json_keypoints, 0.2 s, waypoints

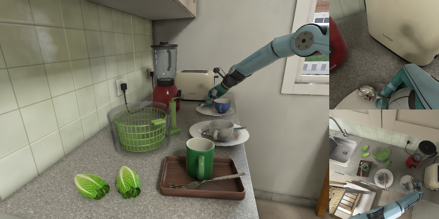R 808 568 32, -39 38 -84, 85 49 -17, 0, tips 15 39 124, 17 51 126, 6 43 71, -10 40 63, -22 39 57. Camera -268 469 370, 90 30 -33, 31 -95 -3
{"arm": {"points": [854.8, 521.5, 132.1, 799.3, 562.6, 33.4, 816.4, 572.5, 29.9], "thumb": [14.9, 38.8, 124.4], "index": [16.6, 51.2, 125.6], "middle": [6.4, 43.5, 70.6], "ring": [-10.3, 40.5, 62.6], "little": [-21.7, 39.5, 56.7]}}

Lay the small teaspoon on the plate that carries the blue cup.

{"arm": {"points": [848.5, 517.5, 131.3, 797.1, 563.7, 32.7, 815.0, 571.8, 29.2], "thumb": [15.5, 41.9, 123.4], "index": [16.9, 48.7, 125.0], "middle": [6.4, 43.4, 71.2], "ring": [-10.5, 40.6, 62.5], "little": [-21.2, 39.4, 57.5]}}
